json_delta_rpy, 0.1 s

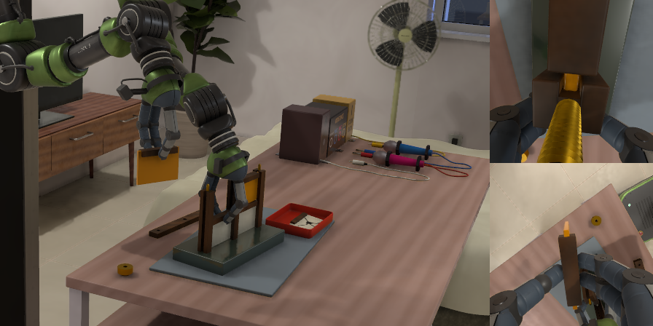R 606 -278 283, 0 0 -100, -92 40 0, 11, tips 0 -15 144, 12 13 146, -12 14 146. L 640 -84 104, -5 0 -100, 100 -7 -5, 12, tips 0 15 145, 12 -14 146, -12 -14 146. Base. Camera 1440 -1504 700, -45 85 -28, 87 48 6

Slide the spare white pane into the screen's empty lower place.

{"right": {"grip": 0.00}, "left": {"grip": 0.12, "thumb": {"thumb_x": 0.0, "thumb_y": 1.5, "thumb_z": 0.2}, "index": {"index_x": 0.0, "index_y": -1.5, "index_z": 0.1}, "middle": {"middle_x": 0.0, "middle_y": -1.5, "middle_z": 0.2}}}
